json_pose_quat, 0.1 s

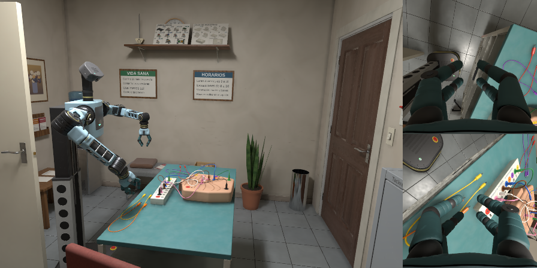R 367 -344 110, 27 56 -79, 69 46 56, 24, tips 18 -20 131, 19 20 131, -19 20 131, -19 -20 131. L 371 318 207, 0 10 -100, 100 0 0, 24, tips 19 20 131, 19 -20 131, -19 -20 131, -19 21 132. Base. Camera 560 -1737 693, 13 97 -19, 99 -12 2
{"right": {"position": [0.367, -0.344, 0.110], "rotation": [0.002, 0.403, 0.855, 0.327], "gripper": 0.024, "thumb": [0.018, -0.020, 0.131], "index": [0.019, 0.020, 0.131], "middle": [-0.019, 0.020, 0.131], "ring": [-0.019, -0.020, 0.131]}, "left": {"position": [0.371, 0.318, 0.207], "rotation": [0.034, -0.706, -0.707, -0.035], "gripper": 0.024, "thumb": [0.019, 0.020, 0.131], "index": [0.019, -0.020, 0.131], "middle": [-0.019, -0.020, 0.131], "ring": [-0.019, 0.021, 0.132]}, "base": [0.000, 0.000, 0.000]}

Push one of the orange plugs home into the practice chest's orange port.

{"right": {"position": [0.371, -0.346, 0.103], "rotation": [-0.062, 0.531, 0.760, 0.371], "gripper": 0.023}, "left": {"ring": [-0.019, 0.020, 0.132]}}
